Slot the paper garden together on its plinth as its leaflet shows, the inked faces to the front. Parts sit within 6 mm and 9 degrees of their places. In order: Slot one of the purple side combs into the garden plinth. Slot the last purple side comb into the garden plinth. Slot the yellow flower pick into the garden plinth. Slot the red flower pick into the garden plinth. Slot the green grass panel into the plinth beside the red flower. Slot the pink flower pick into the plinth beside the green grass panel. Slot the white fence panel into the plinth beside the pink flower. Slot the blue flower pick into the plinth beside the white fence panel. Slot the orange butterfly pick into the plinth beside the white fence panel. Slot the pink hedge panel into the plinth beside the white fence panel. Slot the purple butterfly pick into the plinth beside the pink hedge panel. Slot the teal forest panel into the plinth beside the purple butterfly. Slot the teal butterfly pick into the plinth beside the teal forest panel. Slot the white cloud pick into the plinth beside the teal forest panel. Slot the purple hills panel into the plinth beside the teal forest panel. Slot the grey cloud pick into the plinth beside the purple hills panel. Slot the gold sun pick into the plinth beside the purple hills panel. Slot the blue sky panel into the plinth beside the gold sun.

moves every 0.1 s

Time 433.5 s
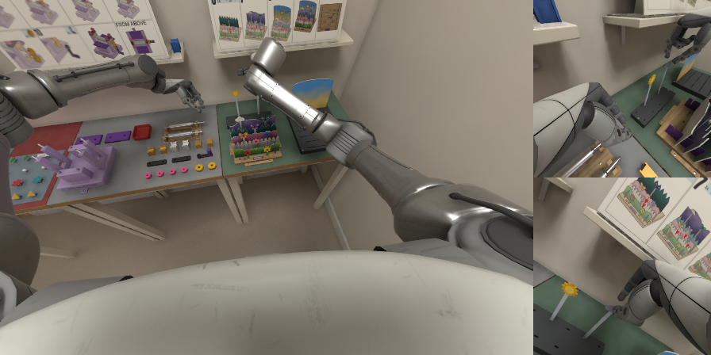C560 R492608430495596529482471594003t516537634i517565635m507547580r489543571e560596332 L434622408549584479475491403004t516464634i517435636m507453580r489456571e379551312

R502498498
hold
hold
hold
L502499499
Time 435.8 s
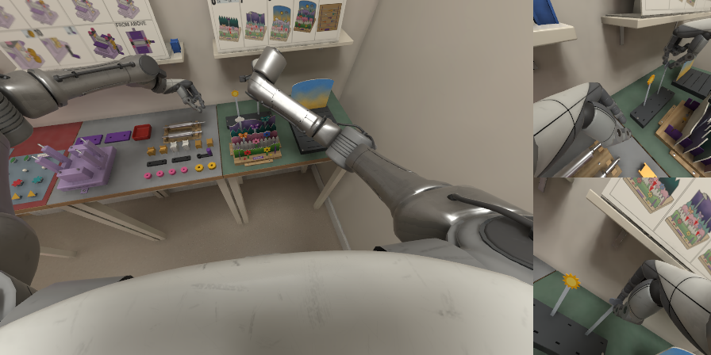C560 R493614431495596529482471594000t517539634i517561635m507547580r489543571e560599331 L434622408549585480476491403004t516464634i517435636m507453580r489456571e379551312

Rt500503501i500495500
Ri501495500
Rt501504500
Rt501508497i502492497
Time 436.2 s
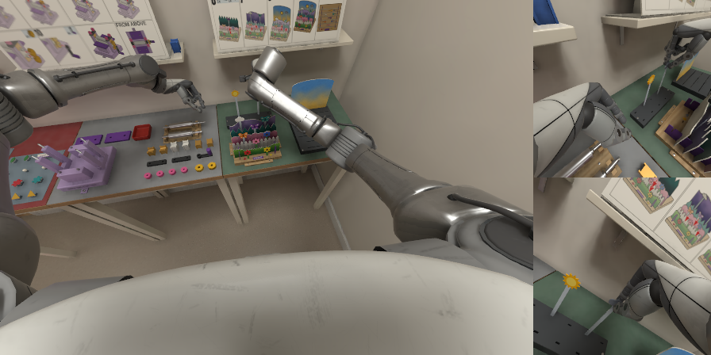C560 R493614431495596529482471594000t517541635i518558636m507547580r489543571e560599331 L434622408549585480476491403004t516464634i517435636m507453580r489456571e379551312

Rt503524489i505475488m500500498r500500498
Rt505538479i508462476m500500496r500500497
Rt506542475i509459472r500500497
Rt505541476m500500497r500500497
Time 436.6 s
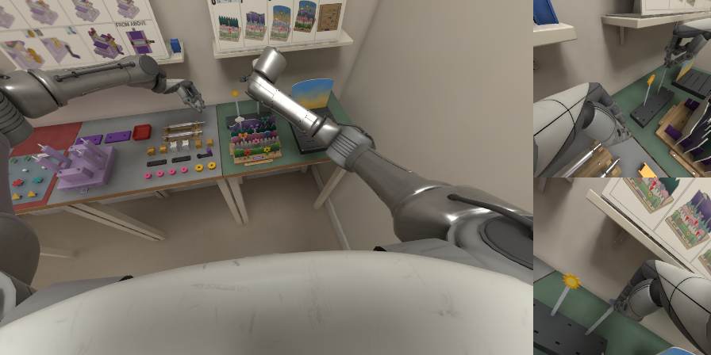C560 R493614431495596529482471594000t518544633i518555635m507547576r489543568e560599331 L434622408549585480476491403004t516464634i517435636m507453580r489456571e379551312

Rt505540476m500500497r500500497
Rt505539477m500500497r500500497
R502497499t505539477m500500497r500501497
R502493499t505539477m500500497r500501497
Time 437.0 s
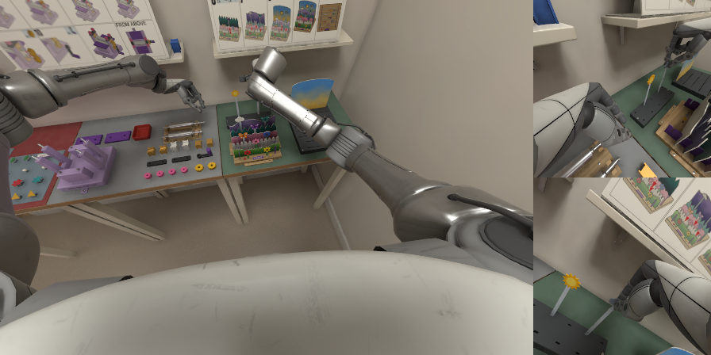C560 R493613431495596529482471594000t518545633i518556635m507547573r489544564e560599331 L434622408549585480476491403004t516464634i517435636m507453580r489456571e379551312

R501489499t505539477m500500497r500501497
R501485498t505539477m500500497
R502483494t505539477m500501498r500501498
R504480485t505539477
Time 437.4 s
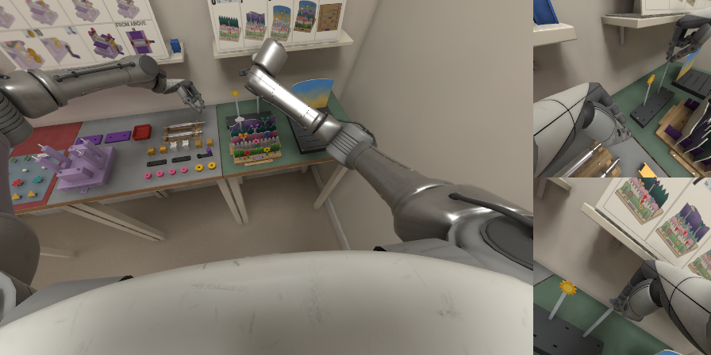C560 R493608430495596529482470594000t518545633i518556635m507547569r489545561e560597332 L434622408549585480476491403004t516464634i517435636m507453580r489456571e379551312

R507481474t505539477i509459471m500502499r500502499
R510485464499501500500t505539477e514507495
R510491460497501499500t505539477e514509494
R510499462496501499500t505539477e510511492
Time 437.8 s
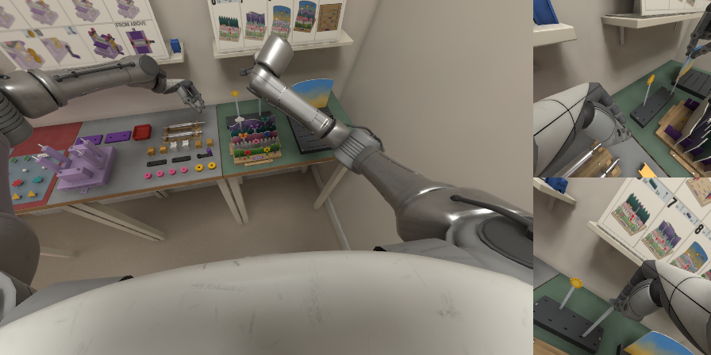C560 R496602416495596528483471594000t518545633i518556635m507549568r489547560e566600330 L434622408549585480476491403004t516464634i517435636m507453580r489456571e379551313

R509503468496502499500t505539477e506510492
R507504477496502499500t505539477
R504503486t505539477
R502501493t505539477
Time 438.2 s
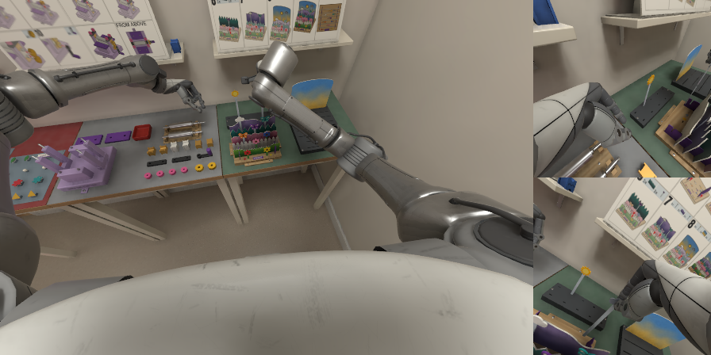C560 R498603406496597524484475596000t518545633i518556635m507549568r489547560e569604327 L434622408549585480476491403004t516464634i517435636m507453580r489456571e379551313

Rt505539477
Rt505539477i509458471
Rt505539477
Rt505538477
Rt505538477
R502502494501500500500t505538477
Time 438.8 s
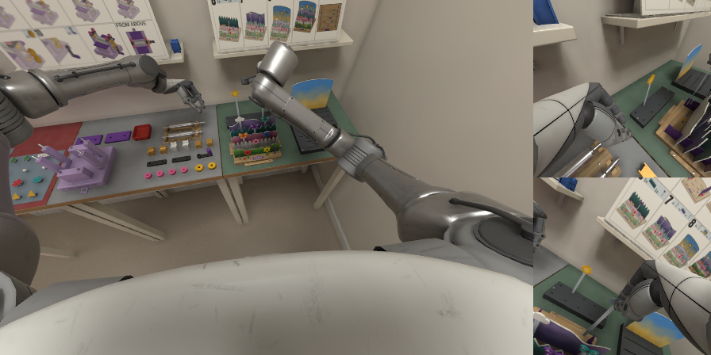C560 R499603405497597524484476596000t518545633i518556635m507549568r489547560e569604327 L434622408549585480476491403004t516464634i517435636m507453580r489456571e379551313

R505506484503500500500t505538478
R506511480504500500500t505538478
R505514485503500500500t505538478
R503512492t505538478
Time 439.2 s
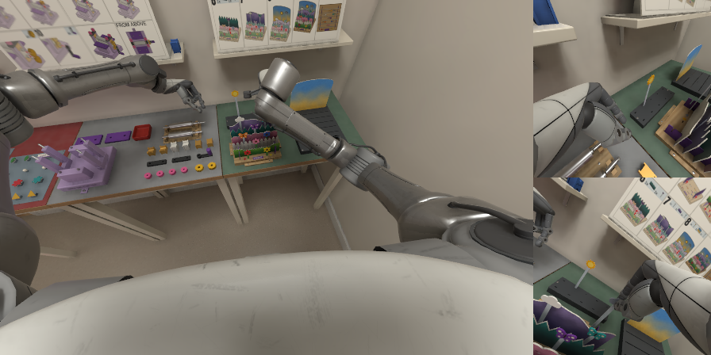C560 R500608400497596528484472595000t518545633i518556635m507549568r489547560e572610322 L434622408549585480476491403004t516464634i517435636m507453580r489456571e379551313

R502506497t505538478
Rt505538478
Rt505538478
R501499498t505538478
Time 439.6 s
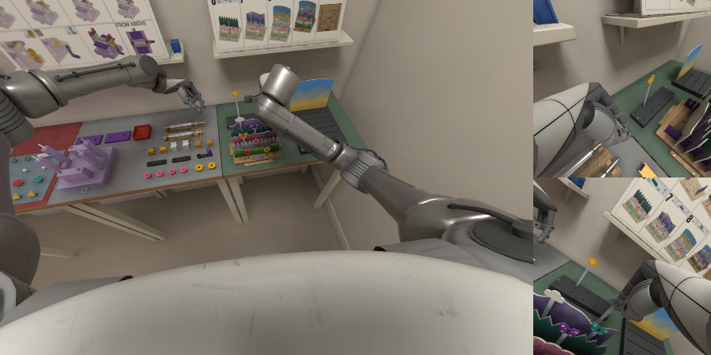C560 R500610399497596528484472595000t518545633i518556635m507549568r489547560e572611320 L434622408549585480476491403004t516464634i517435636m507453580r489456571e379551313

Rt505538478
Rt505538478
Rt505538478
Rt505538478
Rt505538478
R500500499t505538478
R500502500t505538478
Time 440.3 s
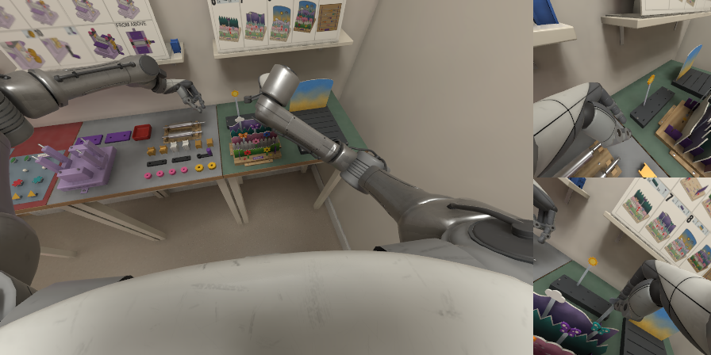C560 R500610399497596528484472595000t518545633i518556635m507549568r489547560e572611320 L434622408549585480476491403004t516464634i517435636m507453580r489456571e379551313

R500503500t505538478
R500504500t505538478
R501504499t505538478
Rt505538478
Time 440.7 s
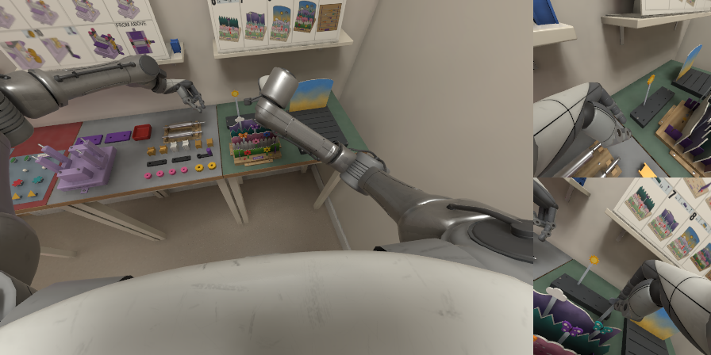C560 R500612399497596528484472595000t518545633i518556635m507549568r489547560e572612320 L434622408549585480476491403004t516464634i517435636m507453580r489456571e379551313

Rt505538478
Rt505538478
Rt505538478
R501501499t505538478
R501504499t505538478i510457470
R501505499t504538478
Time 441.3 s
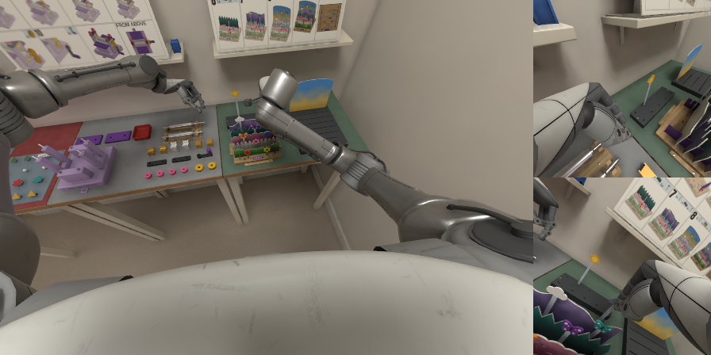C560 R500613399497596528484472595000t518545633i518556635m507549568r489547560e572612319 L434622408549585480476491403004t516464634i517435636m507453580r489456571e379551313

R501503499t505537478
Rt504537478
Rt504538478
Rt504538478
Rt502522490i505474487
Rt500502499i500497499
Rt500499500i500501500
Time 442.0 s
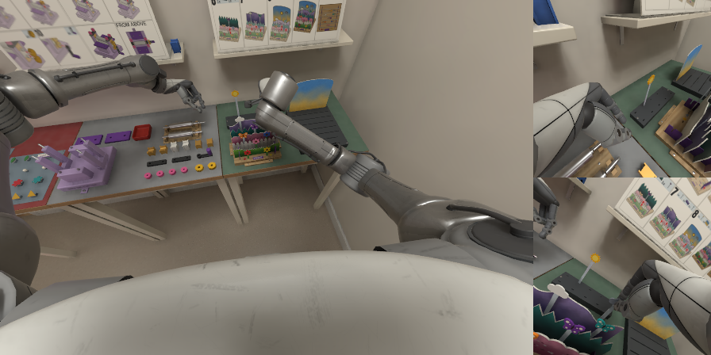C560 R500614399497596528484472595000t518544633i518556635m507549568r489547560e572613319 L434622408549585480476491403004t516464634i517435636m507453580r489456571e379551313

hold
Ri500500499
Rt500500499i500500499
Rt499496499i499504499
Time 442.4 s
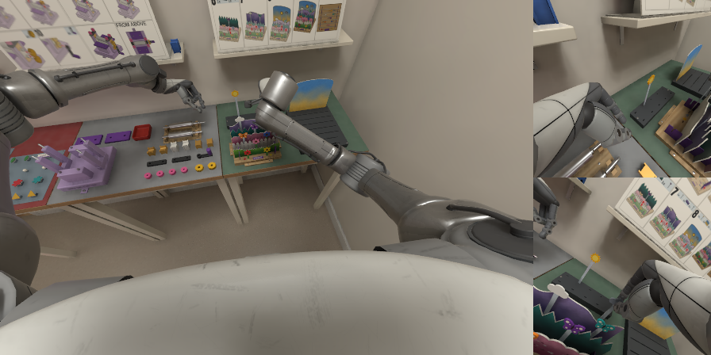C560 R500614399497596528484472595000t517542633i518559635m507549568r489547560e572613319 L434622408549585480476491403004t516464634i517435636m507453580r489456571e379551313

Rt499493500i499507500m500498504r500498505
Rt499493501i499507500m500499504r500497507
Rt499497502i499503501m500500506r500497507
R501495499t500500501m500500503r500499506
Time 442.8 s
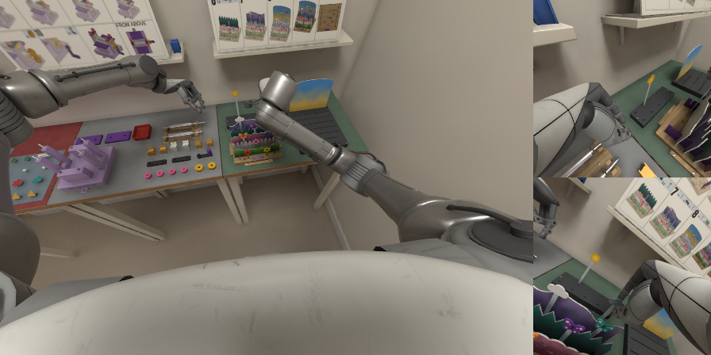C560 R500614399497596528484472595005t516535634i517566635m507548573r489544567e572613319 L434622408549585480476491403004t516464634i517435636m507453580r489456571e379551313

R501487499m500500502
R498478496m499500502
R492472490r500500501e492488512
R483473492500499501500m500500502
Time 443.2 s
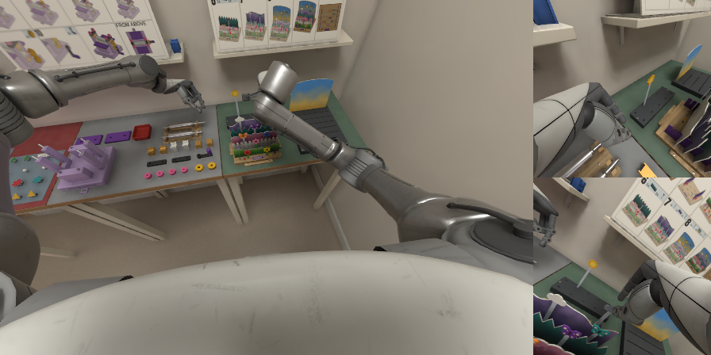C560 R498606397496596528484471595004t516536634i517565636m507548576r489544571e571610322 L434622408549585480476491403004t516464634i517435636m507453580r489456571e379551313

R474482502m500500502
R468494515499499500500m500500502
R465502524499499500500m500500502
R465507529499499500500m500500502
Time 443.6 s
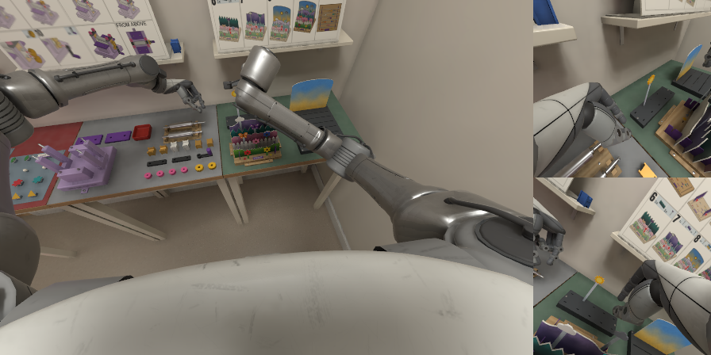C560 R485602403496596527483473595004t516536634i517565636m507548578r489544571e559604328 L434622408549585480476491403004t516464634i517435636m507453580r489456571e379551313

R466509532500499501500e471481512
R469510533501499501500m500499501e479474516
R476510534501499501500m500499501e482473515
R485509531
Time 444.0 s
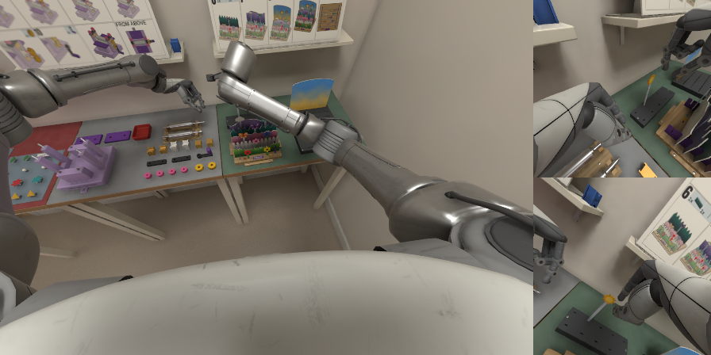C560 R472607418496597525482474595003t516536634i517565636m507547580r489544571e549593334 L434622408549585480476491403004t516464634i517435636m507453580r489456571e379551312

R493507524
R498505515
hold
hold
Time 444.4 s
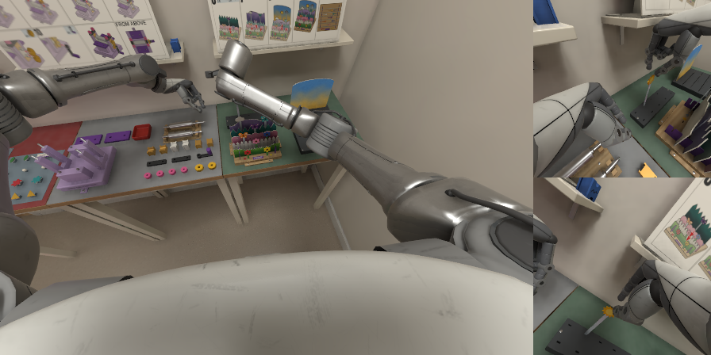C560 R469609425495597526481474595003t516536634i517565636m507547580r489544571e545590335 L434622408549585480476491403004t516464634i517435636m507453580r489456571e379550312

R502499499
hold
hold
R501499499
R501501498
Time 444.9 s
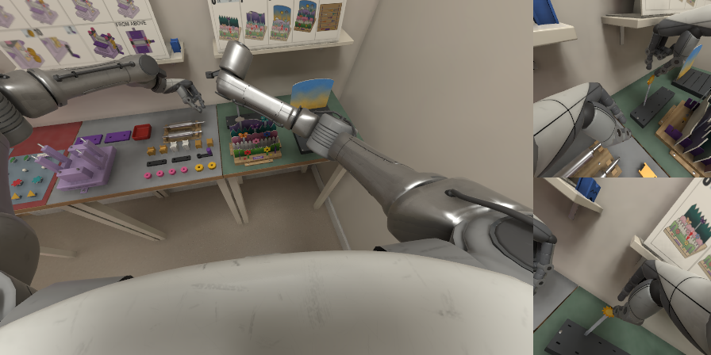C560 R469609425495596526482473595003t516536634i517565636m507547580r489544571e545590335 L434622408549585480476491403004t516464634i517435636m507453580r489456571e379551312

R502507497
R502511496
R502512497
R501509499
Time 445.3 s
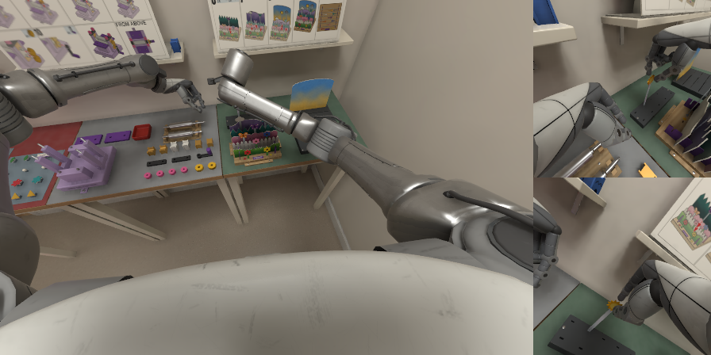C560 R469614425495596526481473595003t516536634i517565636m507547580r489544571e545593334 L434622408549585480476491403004t516464634i517435636m507453580r489456571e379551312

R501504499
hold
hold
hold
Rt500502500i500496500
